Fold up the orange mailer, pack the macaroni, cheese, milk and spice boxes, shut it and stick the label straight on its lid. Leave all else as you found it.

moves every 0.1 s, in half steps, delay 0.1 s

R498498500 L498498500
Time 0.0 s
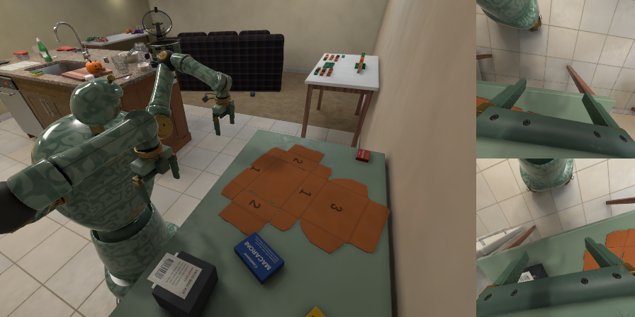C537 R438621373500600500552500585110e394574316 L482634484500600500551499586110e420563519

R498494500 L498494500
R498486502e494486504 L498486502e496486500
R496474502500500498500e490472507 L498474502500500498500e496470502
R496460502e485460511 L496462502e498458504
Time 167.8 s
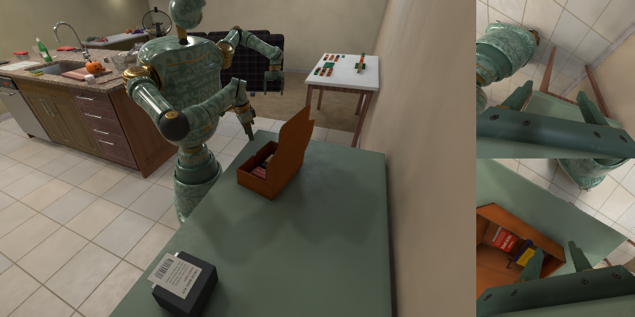C537 R510630459521598504478501597050e449583404 L553631574494594466598500481086e502557635

B499526480
B499521484
B499516487
B500511490
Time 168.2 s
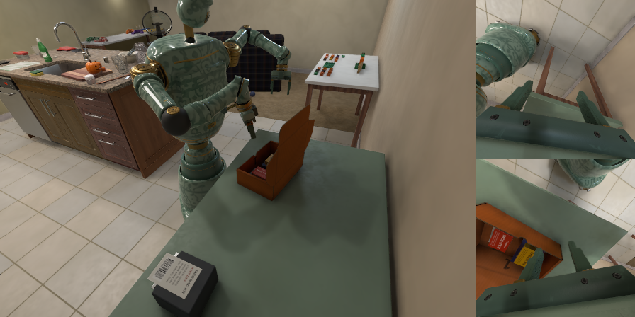C537 R512630462521598503483501599050e448583410 L562631575492594467597500476086e514557639

B500507494
hold
hold
hold
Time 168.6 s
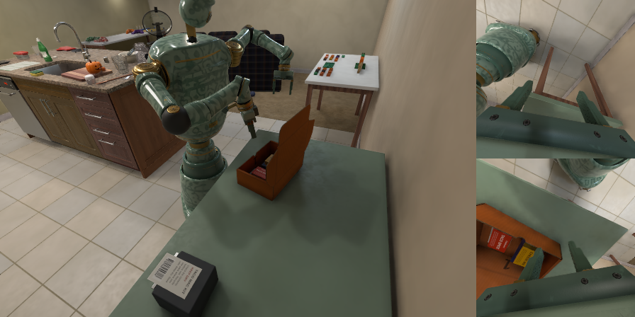C537 R513629463521598503484501599050e448583412 L563631575492594467597500475086e516557639

hold
hold
R494480460498488502500 L498488458502504498497
R489462420498474504500 L493476416506508498500
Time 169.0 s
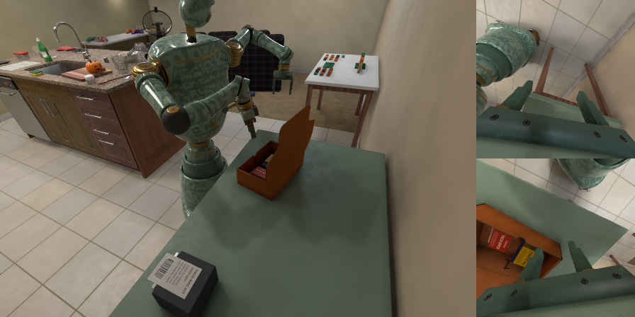C537 R512627457520598503478502597050e446583410 L563629569492594468596499473083e518557638

R488456401498468506500 L492472396508512498497
R488458401498468506500 L492472398506512498500
R488454405496470504500 L494472400506512496497
R487454407496470504500 L494472400506510496500
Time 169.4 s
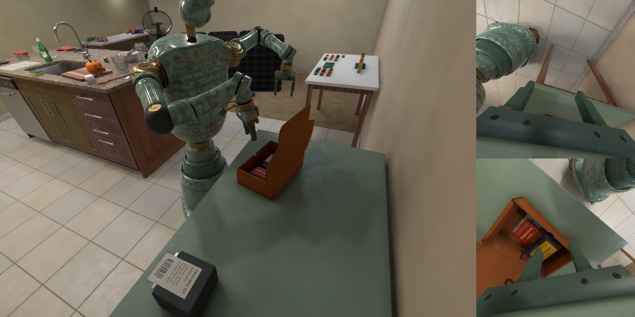C537 R510618439516598506458501591050e436578405 L562624550491596473594499466077e535560630

R486454403496470506500e475484489 L494472398506510498497
R486456403496470506500 L494472400506510498500
R486456405496468506500 L494472400506510496497
R488454405496468504500 L494472400506510496500e576538391
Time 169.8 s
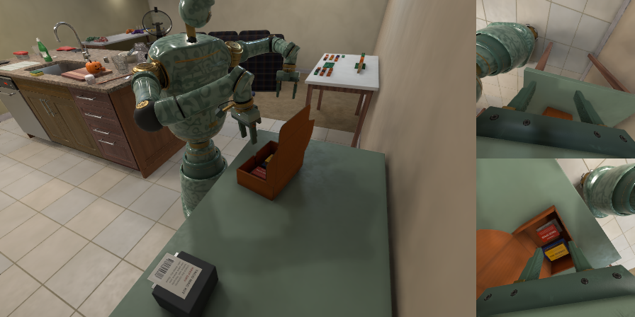C537 R507609418511599507438501579050e432573403 L560618528491597478591499459071e555572612

R490456402496470504500 L494472398506512498497
R496458404498472504500 L494472398506512496500
R521466409498478504500 L494472398504510496497
R545474417496484502500 L494472402504510496500
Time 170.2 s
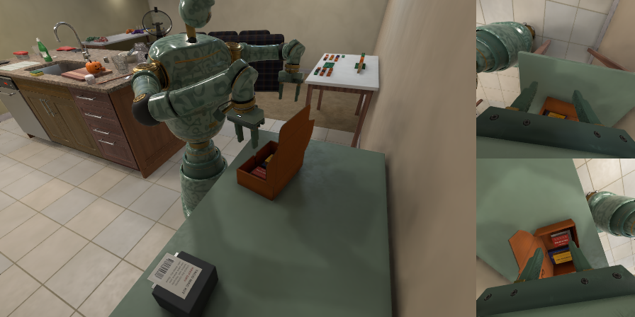C537 R507600397506599508424500565050e436568404 L559612506492598483587499452065e567575586

R556486437 L495476414504510498497
R557494453 L496480428504508498500
R554498463 L494480434504506498497
R537500480 L493476422504508498500
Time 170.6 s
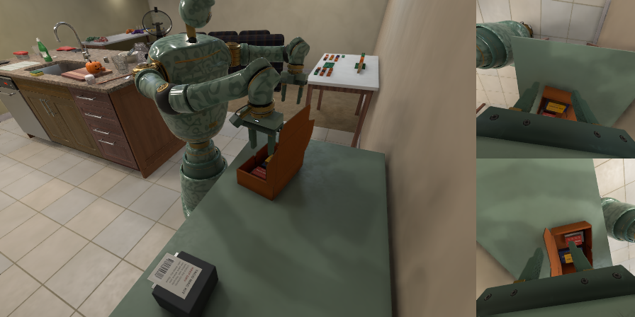C537 R519598385506600508421499562050e454563414 L558608489493599488584500446059e569572565

R516502495496500500500 L495474408504510498497
L496472400504510496500
R500498498 L500472398504510496497
L518478403502508496500
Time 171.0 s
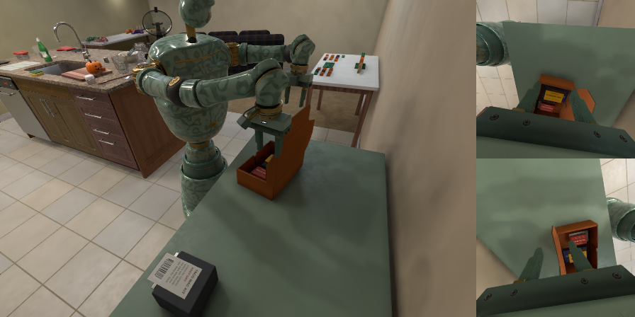C537 R521599384505600507421500562050e457562416 L557602468494599492580501440053e566567542

R500498502 L543484407502506498497
L563488416500502498500
L570494426
L549500455
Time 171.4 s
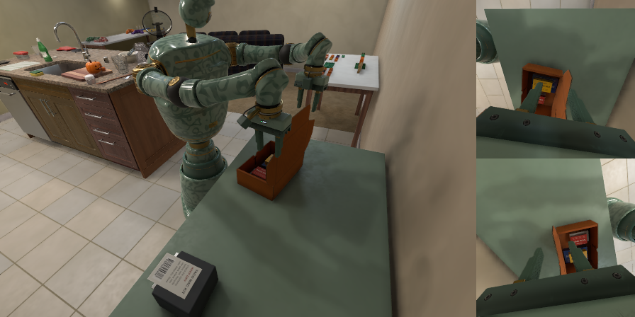C537 R521599384505600506421500562050e457562416 L570600449494600494578502438050e556563521

L523500485
hold
hold
hold
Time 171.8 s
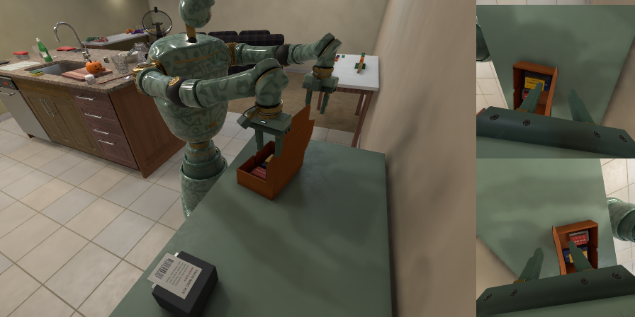C537 R521598385505600506421500562050e457562416 L572600448495600493579500438050e553563519

hold
hold
hold
L498500502e502486504
Le502482506
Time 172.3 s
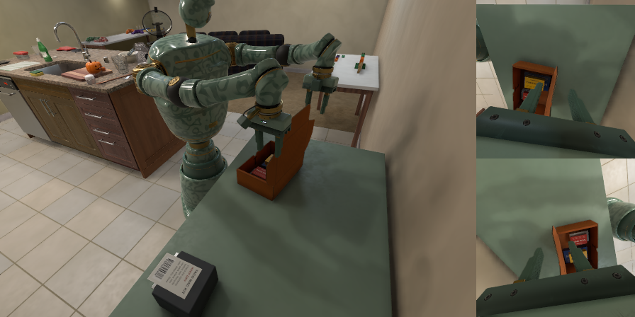C537 R521598385505600506421500562050e457562416 L572600448495600493579500438050e554562519

hold
hold
hold
R500524502500500500490 L500522500500500500490
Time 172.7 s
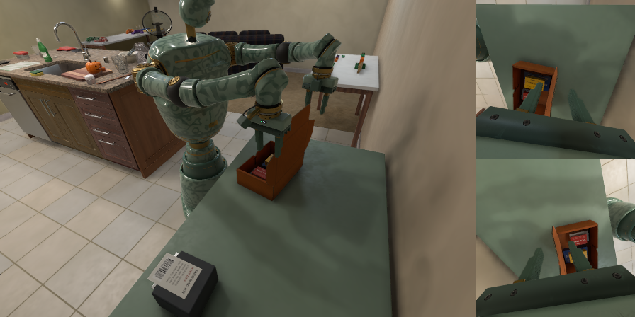C537 R521599385505600506421500562050e457562416 L572600448495600493579500438050e554561520

R500548502500500500480 L498548500500500500480
R500562500 L498562500
R502556500502500500496 L498556500500500500496
R500536502 L498536500
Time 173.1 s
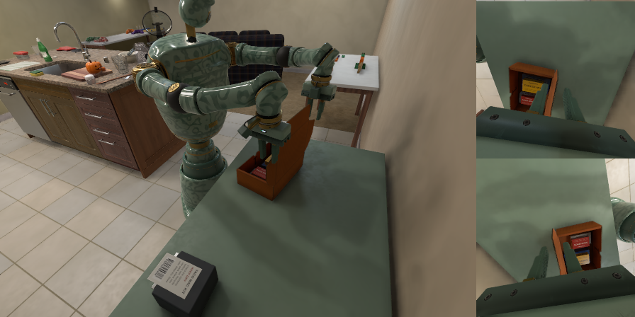C537 R521609384505600507421500562025e456569415 L572610448495600494579500438026e555568521

R498512504500500500474 L498514502500500500474
R498502502
hold
hold
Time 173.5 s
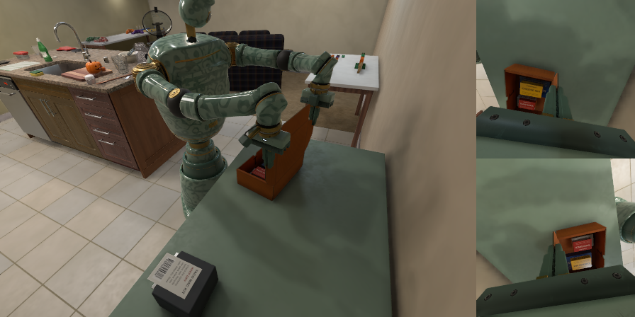C537 R521612385505600507421500562002e455571415 L571614448495600494579500438002e555569521

hold
hold
R496500502500504500500 L496498502498496500500
R489500511498526498500 L486500509496476498500
R479500519496548494500 L475500515494452496500
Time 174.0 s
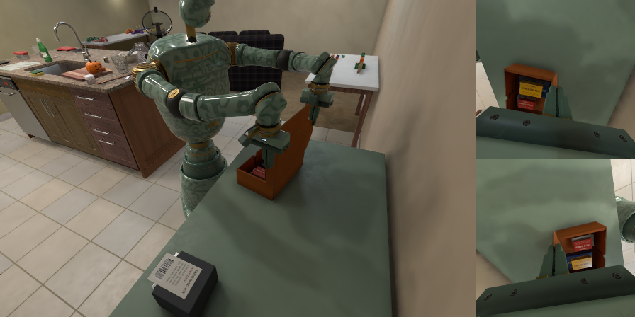C537 R520612386508600505430502571002e452572413 L570614449497600492586498449002e557569523

R476502527496560492500 L467502518492442494500
R476502529498562492500 L467502516492440496500
R480504531499562490500 L467504512492438496500
R484504531499562490500 L466504508490438499500
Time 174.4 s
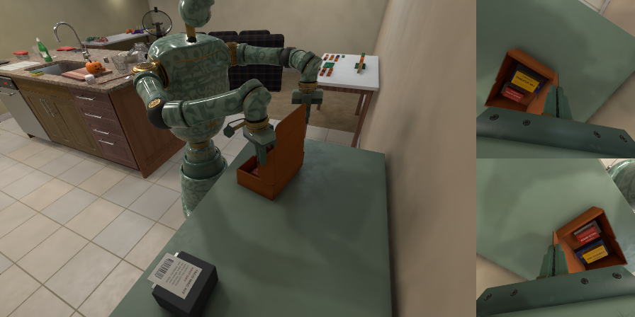C537 R515613392516599497469508595002e438576405 L563614452507599486599492492002e562568532

R486504533499562490500 L466506506490438499500
R490506533501562490500 L466506504490438499500
R494506532501560488500 L466506500488440499500
R496506532501560488500 L468508498488440501500
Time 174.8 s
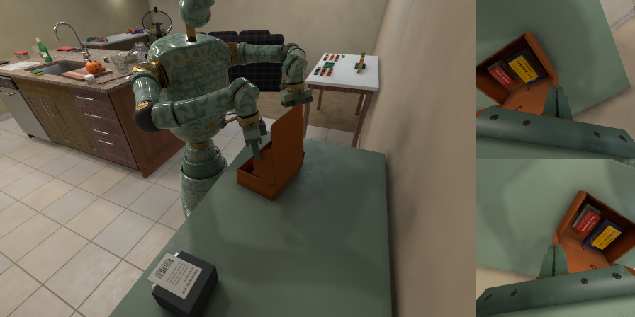C537 R513614398521597490509509599002e431576403 L557615453515597482594491532002e562565534

R498506532503560488500 L470508494488440501500
R502506532505560486500 L471508492486440501500
R506504530505560486500 L473506490486440503500
R506506528503556486500 L475508489484444501500
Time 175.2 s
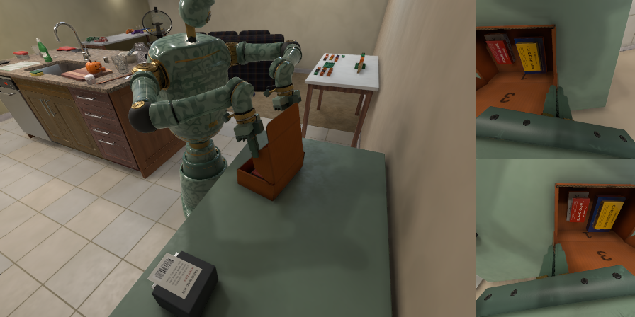C537 R514616405525595481557502582002e429574402 L550617451525595480567498574002e561561531

R495512522497534482500 L476514499484466493500
R485518519487512479500 L477520511483488483500
R479522517483500479500 L479526517483498481500
R479524517483500479500 L481528517483500479500
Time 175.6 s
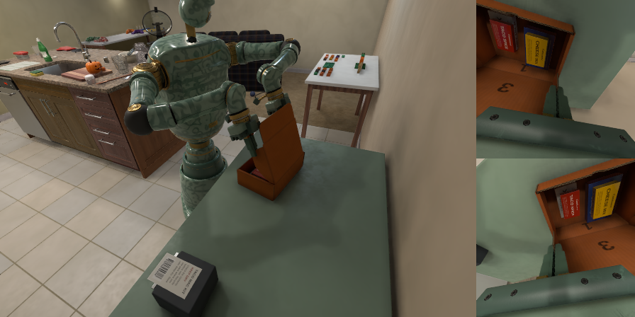C537 R511619408537588471565499576002e423578401 L546620452537588471559502581002e561561531

R481528515485500481500 L481530517485500479500
R483528515485500481500 L483532515485500481500
R485530513485500481500 L485534513485500481500
R487530511485500483500 L487532511487500483500
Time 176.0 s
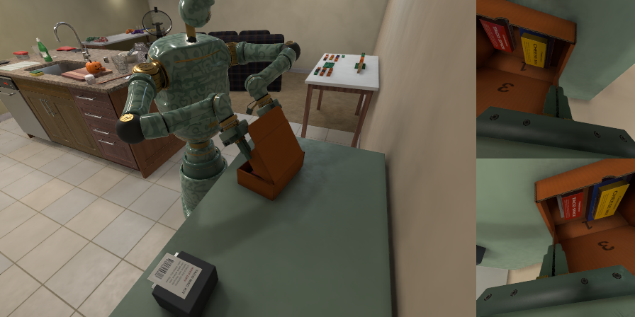C537 R508625411551576459564497576002e415586401 L543626455552575459560502580002e560564530

R490520507491498490500 L490522509493500490500
hold
hold
hold
R500502502502500504520
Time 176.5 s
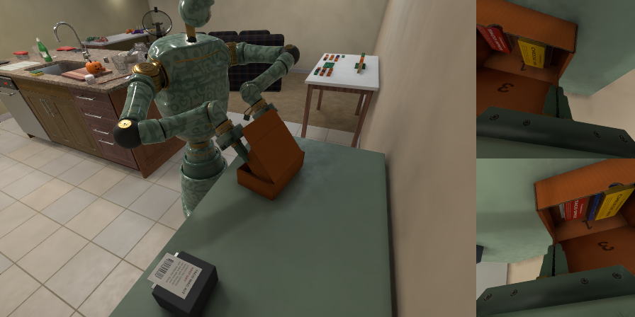C537 R507627412556570456564498577002e412589402 L542628456556571456560503580002e560566528

hold
hold
hold
R486480505
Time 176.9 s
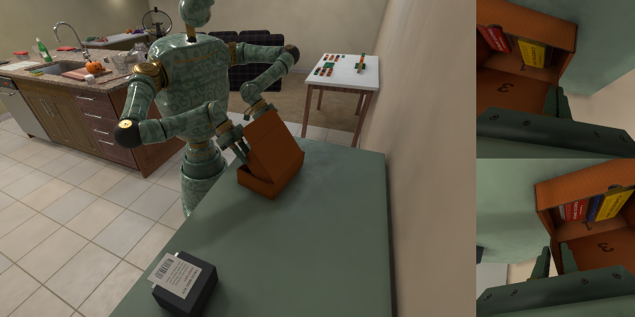C537 R507627412555572457564498577022e412589402 L542628456556571456560503580002e560566528

R461448518
R443426511500500500491
R439420484
R450428471497486510492
